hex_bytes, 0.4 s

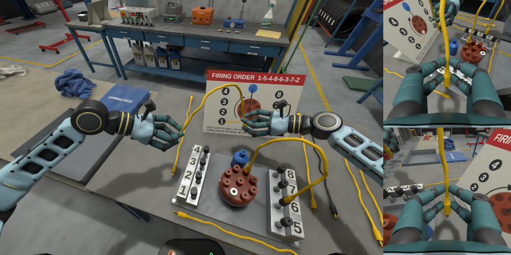R 203 402 379, -83 36 42, 45 0 89, 4, tips 18 -10 130, 19 10 129, -19 13 130, -19 -12 130. L -46 355 280, 83 53 18, 21 0 -98, 3, tips 18 11 129, 19 -9 129, -19 -12 130, -19 12 130. Base. Head 0 49. Camera 591, 0 75 66, 100 0 0

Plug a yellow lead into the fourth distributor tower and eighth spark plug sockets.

80B70968B73696B83DFFF800800800800800800800800800800800800972921A857399A6878FFF800800800800800800800800800800800800800800800800800
